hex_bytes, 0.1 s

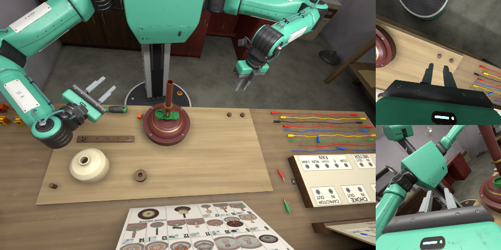R -202 461 397, 45 1 89, 77 50 -40, 31. L 293 500 491, 0 100 -1, 96 0 26, 26. Base. Camera 694, 13 86 50, 99 -15 0

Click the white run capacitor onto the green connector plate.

800800800800800800B81800800800800800800C3C7C8865776
